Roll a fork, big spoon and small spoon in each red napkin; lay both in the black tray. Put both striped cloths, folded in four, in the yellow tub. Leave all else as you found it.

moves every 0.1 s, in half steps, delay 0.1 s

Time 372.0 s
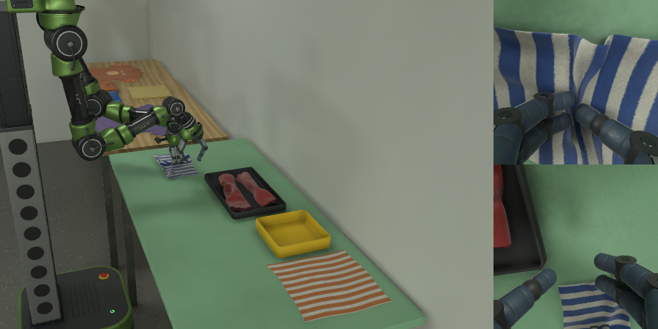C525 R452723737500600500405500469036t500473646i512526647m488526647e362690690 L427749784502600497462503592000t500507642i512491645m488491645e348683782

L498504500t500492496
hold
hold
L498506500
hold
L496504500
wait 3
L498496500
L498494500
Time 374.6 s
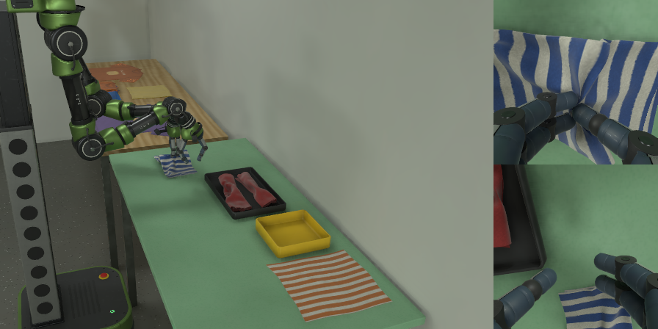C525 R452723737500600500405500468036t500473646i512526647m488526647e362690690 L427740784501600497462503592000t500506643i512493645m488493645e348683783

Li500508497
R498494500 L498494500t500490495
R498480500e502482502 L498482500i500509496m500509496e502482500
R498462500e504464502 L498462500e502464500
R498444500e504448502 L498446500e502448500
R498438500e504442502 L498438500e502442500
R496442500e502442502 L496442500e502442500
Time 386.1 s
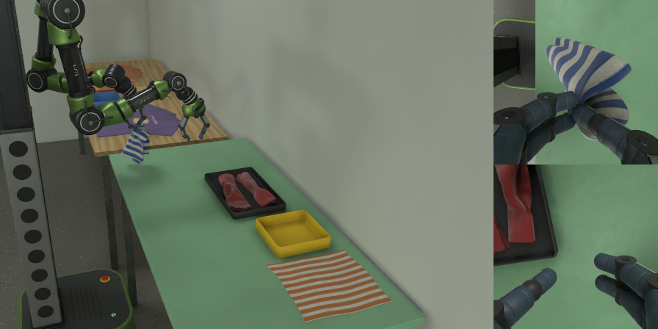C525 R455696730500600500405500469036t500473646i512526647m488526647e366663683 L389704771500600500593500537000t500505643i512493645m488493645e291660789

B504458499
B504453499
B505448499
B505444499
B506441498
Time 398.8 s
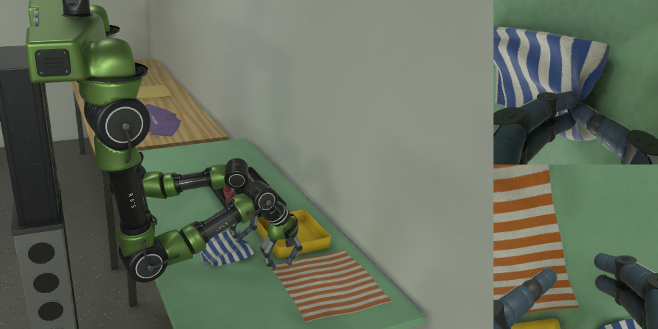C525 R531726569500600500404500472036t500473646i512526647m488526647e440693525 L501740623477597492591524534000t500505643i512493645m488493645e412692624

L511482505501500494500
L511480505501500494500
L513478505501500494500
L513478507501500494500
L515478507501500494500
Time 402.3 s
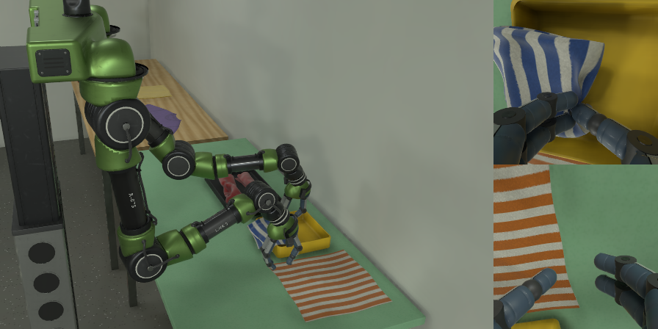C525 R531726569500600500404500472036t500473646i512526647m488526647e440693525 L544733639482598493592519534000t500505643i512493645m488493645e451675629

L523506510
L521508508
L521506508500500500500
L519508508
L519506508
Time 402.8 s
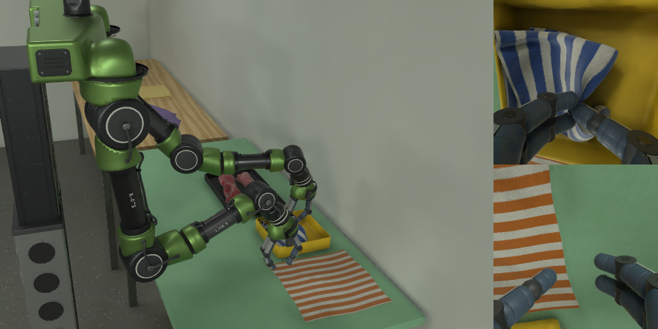C525 R531726569500600500404500472036t500473646i512526647m488526647e440693525 L549735641481598492592520534000t500505643i512493645m488493645e457670631

hold
L506500503
hold
hold
hold
hold
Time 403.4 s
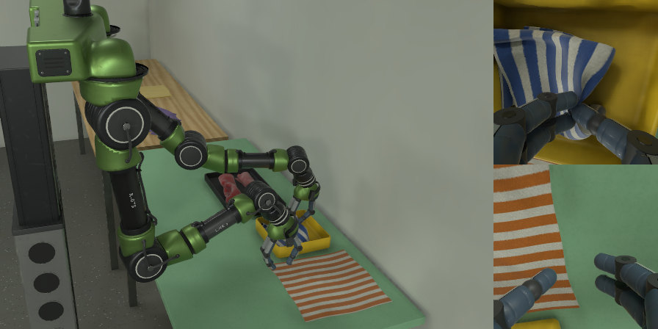C525 R531726569500600500404500472036t500473646i512526647m488526647e440693525 L552736642481598492592520534000t500505643i512493645m488493645e460667631

hold
L498498498
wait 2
L500498500
L504500502
L506500503
L508502503
L511502505502500498500
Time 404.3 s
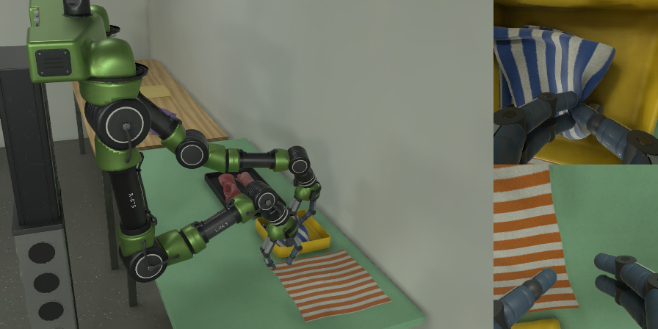C525 R531726569500600500404500472036t500473646i512526647m488526647e440693525 L553736642481598492592520534000t500505643i512493645m488493645e461666631

L511504505
L511504505
L511504505502500498500
L511504505
L508506503502500498500
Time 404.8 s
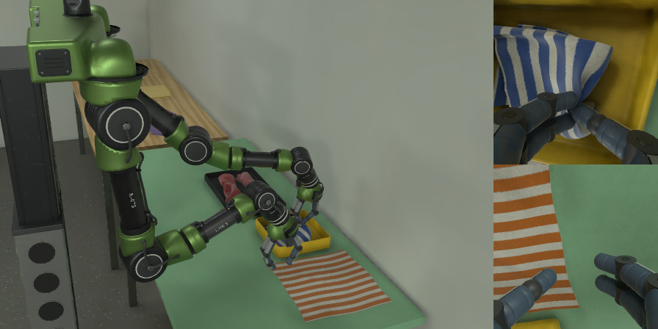C525 R531726569500600500404500472036t500473646i512526647m488526647e440693525 L555737643482598493592519535000t500505643i512493645m488493645e464663632

L508506503502500496500
L508506503
L508508503500500496500
L509508505500500496500
L507508505
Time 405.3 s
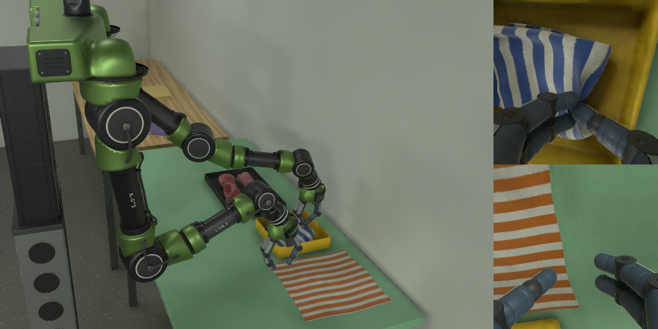C525 R531726569500600500404500472036t500473646i512526647m488526647e440693525 L558739644484598494592517535000t500505643i512493645m488493645e466661632

L506508503502500496500
L506508503
L506508503502500496500
L504508504
hold
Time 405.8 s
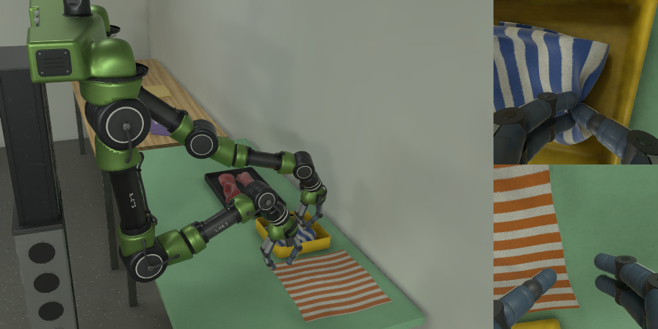C525 R531726569500600500404500472036t500473646i512526647m488526647e440693525 L560741645486599495593515535000t500505643i512493645m488493645e468658632

hold
hold
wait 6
L494498499t500491496i500508497m500508497
Lt500498499i500502499m500502499
L492496499t500508502i500494501m500494501
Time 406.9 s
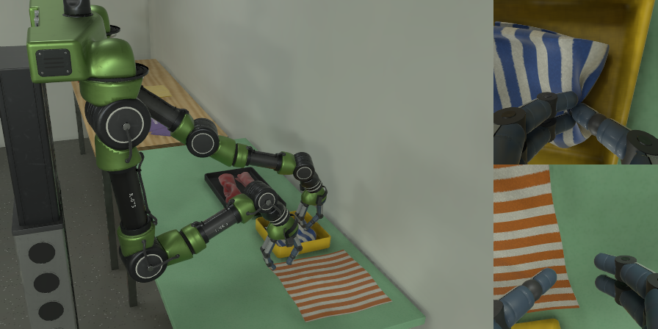C525 R531726569500600500404500472036t500473646i512526647m488526647e440693525 L560742645486599495593515535000t500505643i512493645m488493645e469657633

L494492499t500509502i500493501m500493501
L494490499t500514502i500488501m500488501
L496488498t500507501i500495501m500494501
L496486498t500506501i500494501m500494501
L496484498t500503500
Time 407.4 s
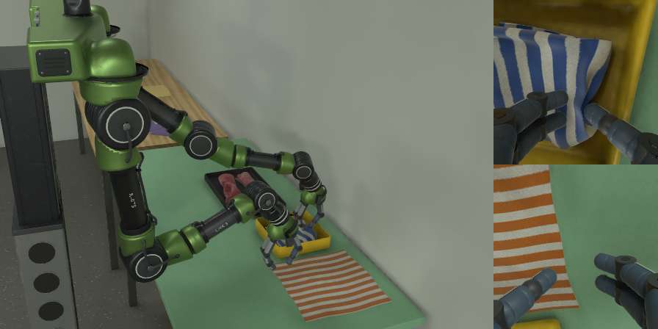C525 R531726569500600500404500472036t500473646i512526647m488526647e440693525 L559741645487599495593514535017t500518645i512483646m488483646e468659632

L496486500
hold
hold
hold
L494484501502498496500t500501500i500498500m500498500
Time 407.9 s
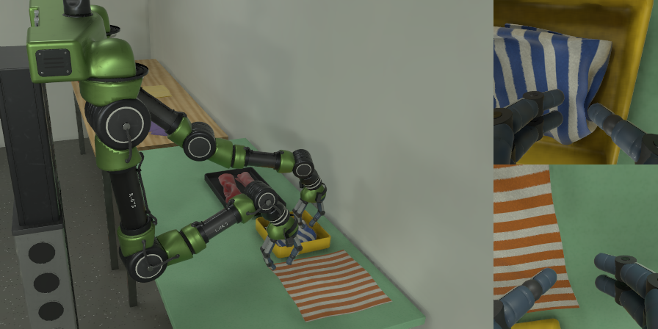C525 R531726569500600500404500472036t500473646i512526647m488526647e440693525 L559739645486599495593515535023t500521645i512480647m488481647e467660632

L492470499503498492500t500503500i500497500m500497500
L486458499505498489500
L480454500505498489500t500503500i500497500m500497500
L472450501505498489500
L462450500505498489500t500502500m500498500
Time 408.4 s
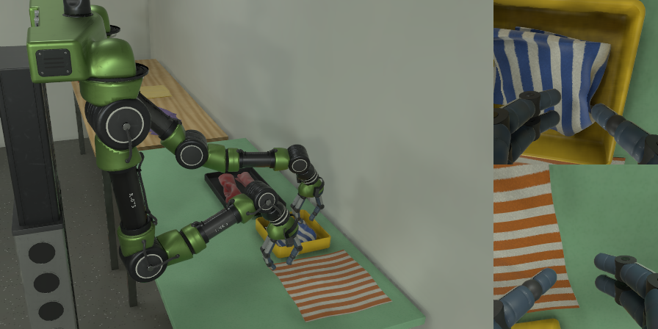C525 R531726569500600500404500472036t500473646i512526647m488526647e440693525 L558733645492600497593509536030t500524645i512477647m488477647e461667631

L450450501505498489500
L438450500505498489500i500499500m500498500
L430454501503498492500t500501500
L424460501i500498500
L426468503502498498500
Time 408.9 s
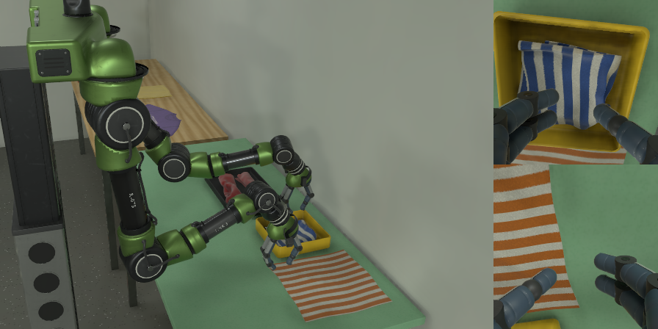C525 R531726569500600500404500472036t500473646i512526647m488526647e440693525 L548724645500600500593500538034t500526645i512476647m488475647e447678630

L430476503500498500500
R500500500 L436482504
L440486504500498502500
L446490503500498500500
L452492503
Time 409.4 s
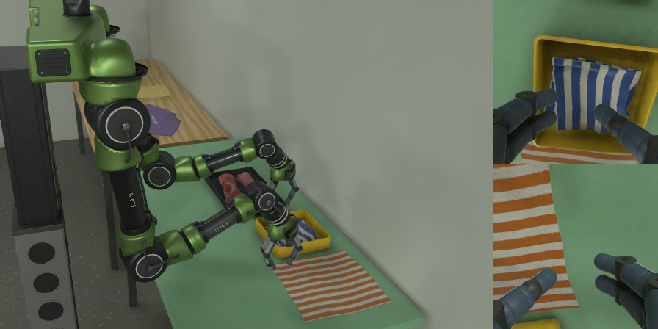C525 R532727569500600500404500472036t500473646i512526647m488526647e441693525 L534719646500600500592500539035t500526645i512474647m488474647e434685629

L466496501500498500500
hold
hold
hold
hold
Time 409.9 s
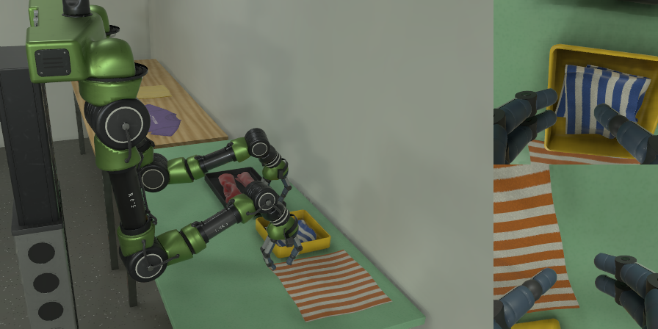C525 R532727569500600500404500472036t500473646i512526647m488526647e441693525 L530719647500600500592500540035t500526645i512474647m488474647e431687629

hold
hold
hold
L500498500
hold
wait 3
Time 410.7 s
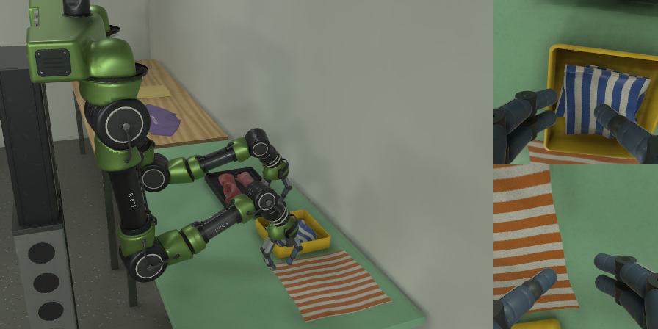C525 R532727569500600500404500472036t500473646i512526647m488526647e441693525 L530719647500600500592500540035t500526645i512474647m488474647e431687629

R499498506 L498500500
R499498514502498500500 Li500501500
R500498520 L498502502498498500500
R503498526t500501500i500499500 L498504502m500501500
R503498530502498502500 L498504502498498498500
R503498534 L498504502t500499500
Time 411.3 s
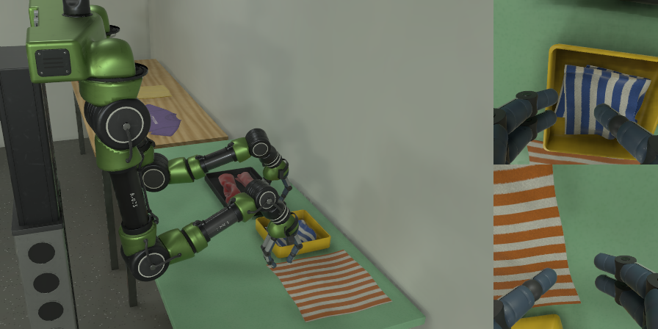C525 R532727572500600501404500471035t500473646i512526647m488526647e442693526 L530719647500600500592500540034t500526645i512475647m488475647e431687629

R504498538502496502500 L496506502498498498500
R504500542502496500500m500499500 L496506504i500502500m500502500
R505498550504494500500 L496508504496498498500t500499500i500501500m500501500
R505498556t500501500i500499500 L498510504i500501500m500501500
R506498562504494502500m500499500 L498512504496498496500t500499500i500501500
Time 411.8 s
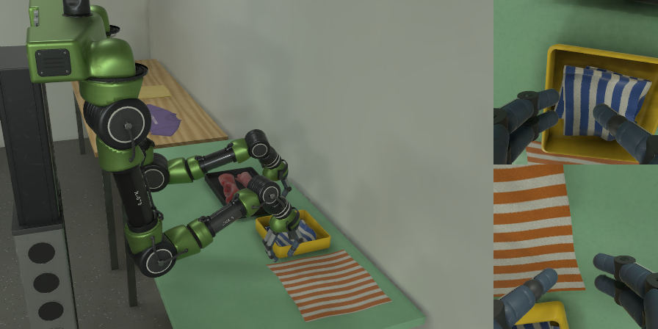C525 R533727580499600502405500468034t500474646i512525647m488525647e445693529 L530721648501600498591500541032t500525645i512476647m488476647e430687629

R509498567504494502500t500501500 L499512506m500501500
R509498571506494501500m500499500 L499514506496498496500t500499500i500501500
R509498575506494501500t500501500i500499500 L498516504496498496500
R510498577506494501500m500499500 L498518504496498496500t500496499i500504499m500504499
R510498581504494502500 L498520502496496496500t500498500i500502500m500502500
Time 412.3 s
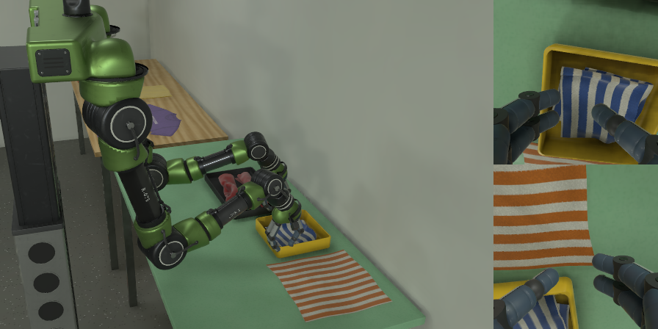C525 R536727594498600505406500465032t500475646i512524647m488524647e451691534 L530724649503600495591499542030t500524645i512477647m488477647e429687630

R510498581504494502500t500501500i500499500m500499500 L500522502t500497499i500503499m500503499
R510500581504494502500 L500522502498496496500t500501500i500501500m500501500
R510502581506494501500t500504499i500497499m500497499 L502522502498498496500t500500501m500499500
R510504583506494499500t500502500i500498500m500497500 L500522500498498496500t500501500m500499500
R510510581508494499500t500504499i500497499m500497499 L502522500496498496500t500497499i500502499m500503499
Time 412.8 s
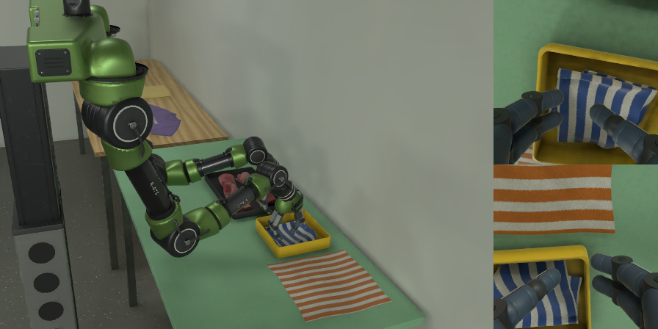C525 R538727610497600508408500461027t500478645i512522646m488522646e458687543 L531728649505600493590498544025t500522645i512480646m488480646e428688630

R510514577508494497500t500501500i500499500m500499500 L500522498496498496500t500499500i500500501m500501500
R507520568506494497500t500503499i500498499m500498499 L502520498497498494500i500499500
R506522560506496497500t500499500i500501500m500501500 L500522498t500501500i500499500
R503522550504496498500t500502500i500499500m500499500 L502520498t500500501
R502522540504496498500t500505498i500496499m500496499 L500520496
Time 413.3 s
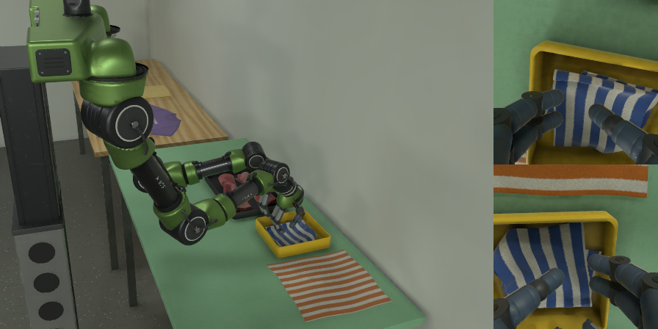C525 R540730625497599511410502457023t500480645i512520646m488520646e463683550 L531733649508599491589497545024t500521645i512480646m488480646e427688630

R501522530t500508498i500494499m500494499 L500518496
R500522522t500497501i500501501m500501501 L500518496
R500524516502498500500 L500518498
R497524512500496500500 L500516498
R499524508 L500514498t500500499
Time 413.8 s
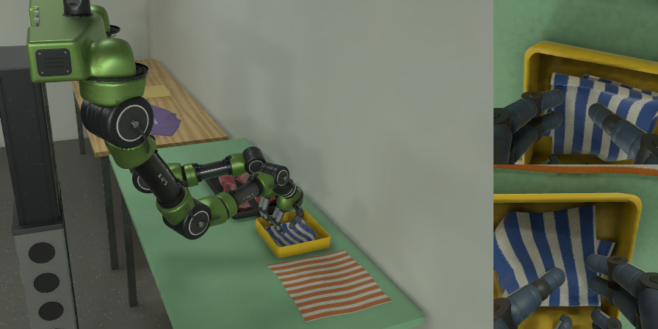C525 R541735630498599512410503456022t500480645i512519646m488519646e465681554 L532737649508599491589497545024t500521646i512480646m488480646e426688630

R497522506 L498512498
R498516502
L498504498
hold
hold
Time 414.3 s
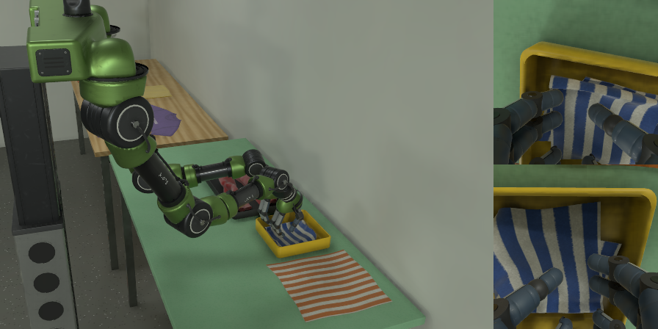C525 R541739632497599512411503454024t500479645i512520647m488520647e466681555 L532739649508599491589497545024t500521645i512480646m488480646e426688630

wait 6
R498500498 L498500498
R498504498 L498504498
R498508498 L498508498
R498512498 L498512498
R500514498 L500514498
R500514498 L500514498498500498500
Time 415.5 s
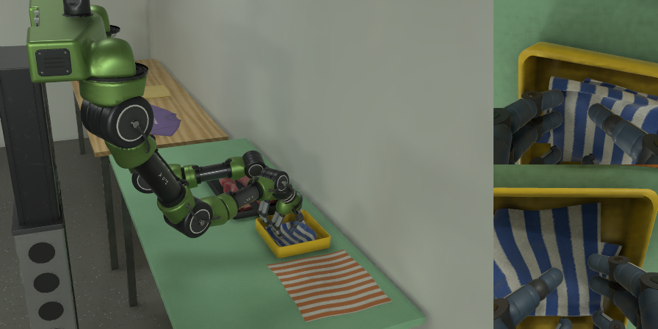C525 R541740632497599512411503454024t500479645i512520647m488520647e466681555 L532740649508599491589497545024t500521645i512480646m488480646e426688630

R500514498 L500514498
R498514498 L498512498
R498514498502500498500 L498514498
R498514498 L498514498
R498514498 L498514500
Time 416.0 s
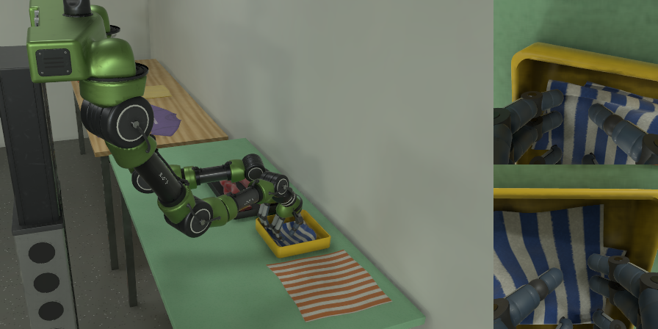C525 R541743632498599512411503454024t500479645i512520647m488520647e466681555 L532743648509599490589497545024t500521645i512480646m488480646e426689630

R500512498 L498512500
R500512498 L498510498
L498506498
hold
Li500500501
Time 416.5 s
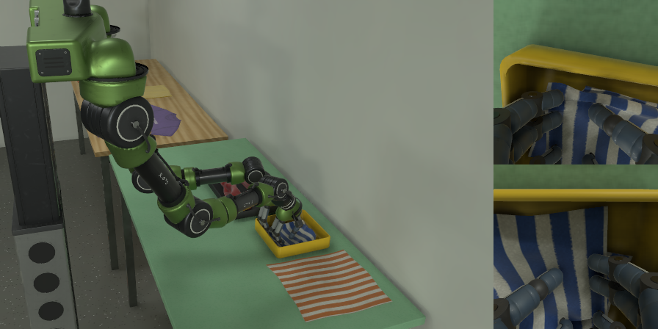C525 R541746632498599513411504454024t500479645i512520647m488520647e466681555 L532746649509599490589497545024t500521645i512480646m488480646e426689630

L498500498
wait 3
R498500500 L500500498
R498502500 L500502498
R498504500 L500504498
R498506500 Li500499500
hold
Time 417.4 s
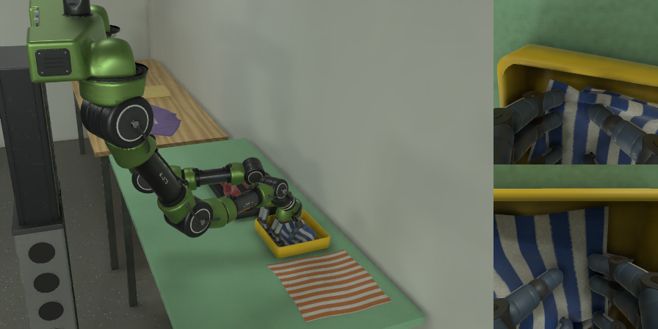C525 R541747632498599513411504454023t500479645i512520646m488520647e466680555 L532747648509599490589497545023t500521645i512481647m488480646e426688630

Rt500501500i500499500m500498500 Lt500499500i500501500m500501500
Rt500504499i500498500m500497499 L500504500t500497499i500503499m500502499
R500504500t500509497i500494499m500493498 Lt500492497i500507498m500507498
R502504500t500515494i500490497m500489496 L502504502t500486495i500511496m500511497
R504502500t500513495i500490497m500489497 L502502502t500487495i500510497m500510497
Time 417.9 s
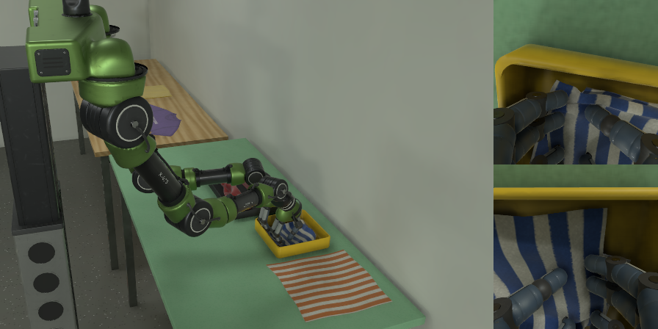C525 R541747632498599513411504454013t500485643i512515645m488515645e466680556 L532747648509599490589497545013t500516643i512486645m488485645e426688630

R504502500t500509497i500492498 L504500502t500491497i500508498m500508498
R504500502t500505499i500494499m500495499 L504500500t500494499i500506499m500506499
R502500502t500504499i500495499m500495499 L502502500i500505499m500506499
R502502502t500505499i500495499 L502504500t500495499i500506499
R504504502i500495499m500495499 L502504502t500494498i500507498m500506498
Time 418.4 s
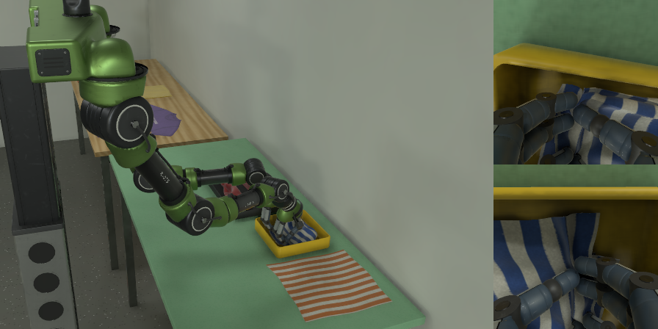C525 R542748632498599513411504454000t500495641i512507643m488506643e467680556 L533747649509599490589496545000t500506641i512493644m488492644e427688630

Rt500506498 L504504502m500506498
R504504502i500494498m500494498 L504506502t500493498m500507498
R504504500t500507497i500493498 L504506502
L502504502t500493497i500508497
R502506500 Lt500493497m500507497
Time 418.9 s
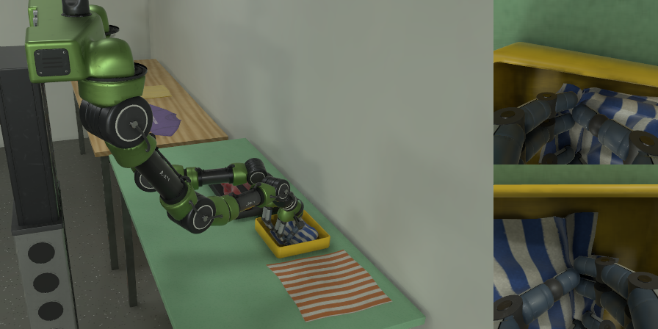C525 R543748633498599513411504454000t500495641i512507644m488505644e468679557 L534747649509599490589496545000t500505642i512493644m488493645e428688631

Rm500494498
R500506498
hold
Ri500493498
hold
L498506500
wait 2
R500500498t500508497 L500500500
R500494498 L500494500
R502486498500500502500m500494497 L502488502
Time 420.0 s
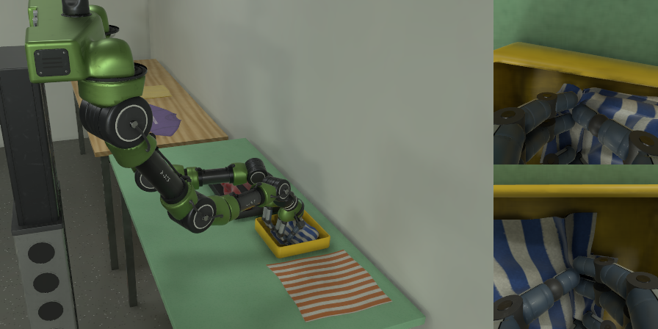C525 R543747633498599513411504454000t500495642i512506644m488505644e468678557 L534747649509599490589496545000t500505642i512493644m488493644e429687631

R502480498i500493497m500493497 L502482502502498502500m500508497
R502474498i500492497 L504476502t500493497i500508497
R502470498t500507497 L504472502i500509497
R504468498 L504468502t500493497
R506466499t500507497 L506468503t500492497
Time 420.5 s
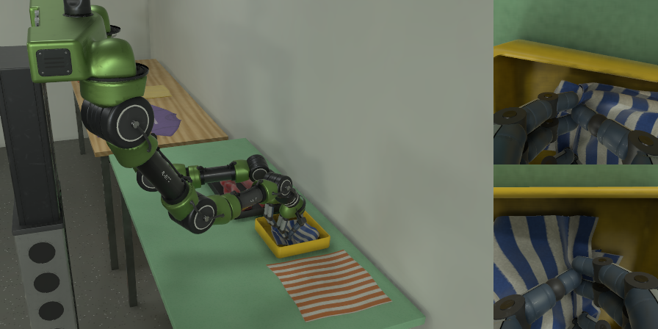C525 R544744633498599513411504454000t500497641i512504644m488504644e468679557 L535744650508599491589497546000t500505642i512494645m488496643e429687631

R508466501t500507497m500493498 L508466503i500509496m500505498
R508466501t500495504i500502503m500502503 L510466503500502500500
R506474501t500497504i500500503m500500503 L508474501t500492496i500510496m500506498
R502484500t500496502i500502501m500501501
Rt500506498i500495498m500494498
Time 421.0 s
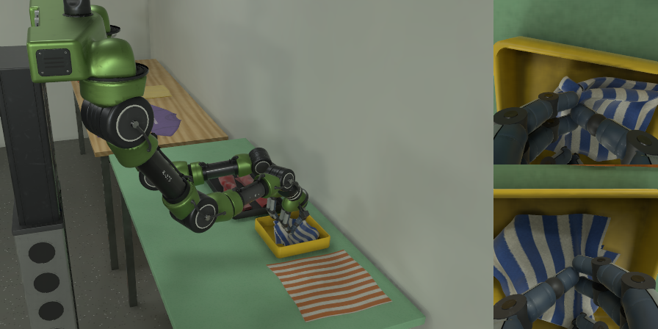C525 R545738633497599513411504454000t500494645i512505647m488505647e469678557 L537738651508599491589497546000t500504642i512494645m488497644e431686631

Rt500512494i500490495m500489495
Rt500515493i500488495m500488494
R500498496t500510495i500492496m500492496
R501500490498502500500t500500499i500500499m500500499
R503500486t500492502i500506501m500507501
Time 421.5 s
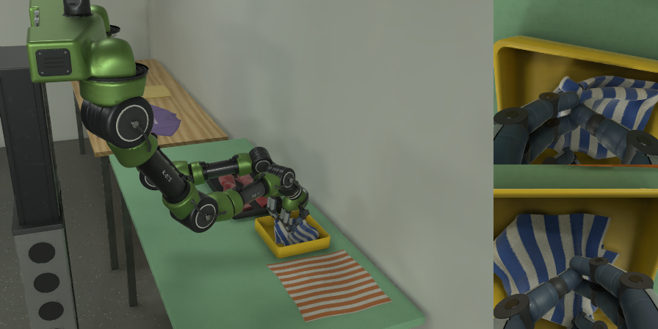C525 R546737633497599513411504454000t500497644i512503645m488503646e469678557 L537737651508599491589497545000t500504642i512494645m488497644e432686631

R502500484496504500500t500486502i500512501m500513501
R502500484496504500500t500488502m500511501
R503502486496504502500t500494500i500506500m500506500
R503502486496504502500t500494500i500507500m500507500
R503504486496504500500m500505500
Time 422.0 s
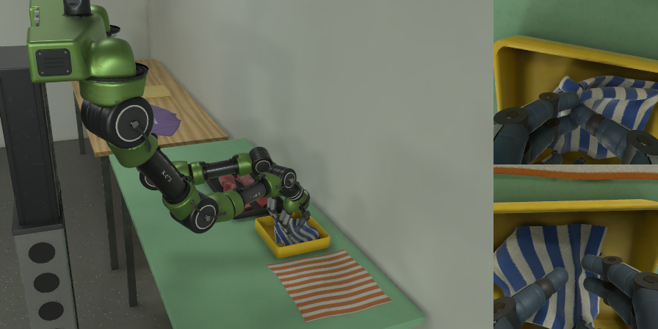C525 R546738630497599510410502457013t500484645i512514646m488515647e469678557 L537737651508599491589497545000t500504642i512494645m488497644e432686631

R502504484496502500500t500495500i500506500m500505500
R500506484494502499500t500497500m500504500
R501506486494504499500t500498500
R501508488t500498500
R499510490496504498500t500499500
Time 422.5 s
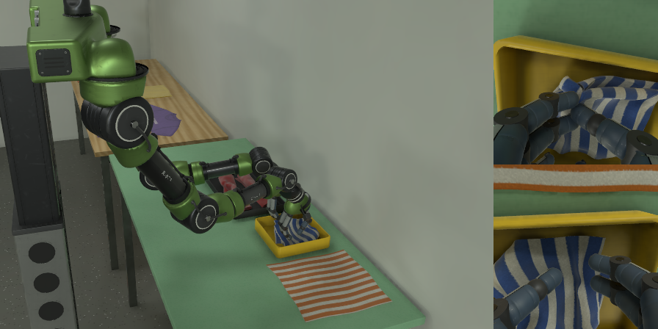C525 R547739628497600507409500459026t500478645i512521646m488521647e470678557 L537737651508599491589497545000t500504642i512494645m488497644e432686631

R499512492496502498500
R497514492496502498500
R497514494496502498500
R497514494
R498514496
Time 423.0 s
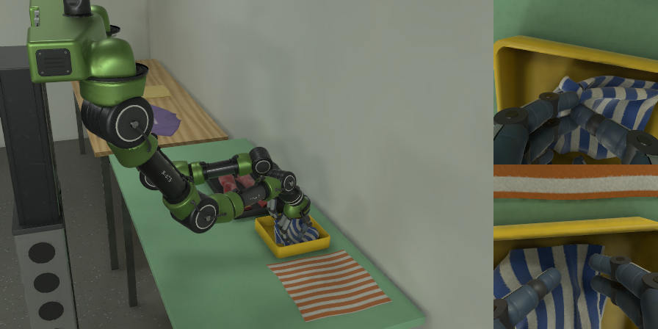C525 R547742626498600504408500460027t500477645i512521646m488522647e470678557 L537738651508599491589497545000t500504642i512494645m488497644e432686631

R498514498
R498514498
R498514498
R500514498
R500512498
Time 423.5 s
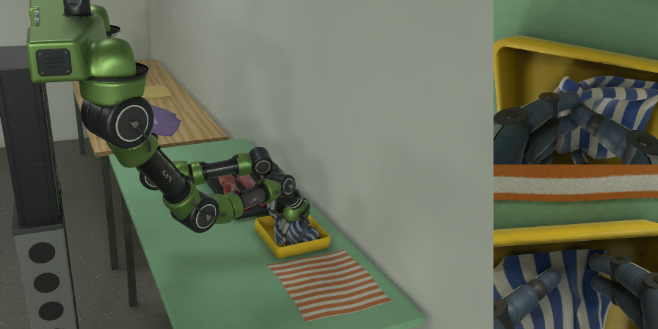C525 R547745626498600504408500460027t500477645i512521646m488522647e470678557 L537737651508599491589497545000t500504642i512494645m488497644e432686631

hold
R498504498
hold
hold
hold
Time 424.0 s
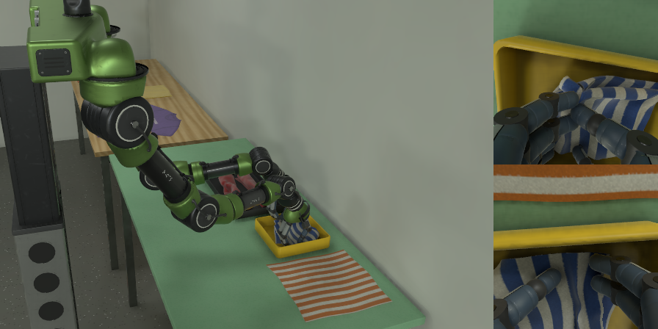C525 R547747626498600504408500460027t500477645i512521646m488522647e470678557 L537737651508599491589497545000t500504642i512494645m488497644e432686631

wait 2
R498502498
R498504498
R498506498
R498508498
R498508498498500500500t500501500m500499500
R498506498t500502500i500499500m500498500
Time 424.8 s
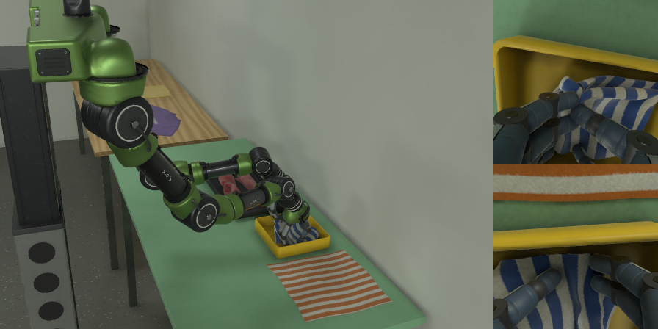C525 R547747626499600504408500460026t500478645i512521646m488522647e470678557 L537737651508599491589497545000t500504642i512494645m488497644e432686631

Rt500507498i500495499m500494498
R500506498t500512496i500491498m500490497
Rt500514494i500489496m500488496
R500502500t500511496i500491497m500491497
R500500500t500507498i500493498m500493498
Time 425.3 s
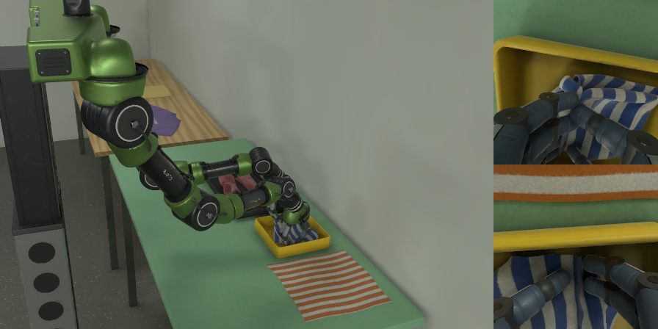C525 R547748626498600503408500460006t500489641i512513644m488512644e471677558 L537738651508599491589497545000t500504642i512494645m488497644e432686631

R502500500
R502502500t500504500i500495500m500496500
R502504500
Rt500505499i500495499m500495499
R500504500t500506498i500494498m500494498
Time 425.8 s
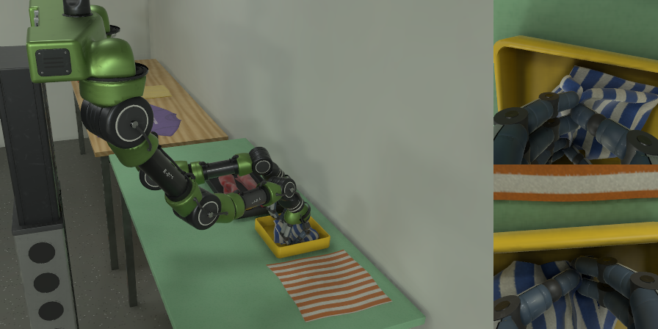C525 R548748627498600503408500460000t500494641i512508644m488508643e471676559 L537737651508599491589497545000t500504642i512494645m488497644e432686631

R502504500
Rm500494498
Ri500493498
R500506498
hold
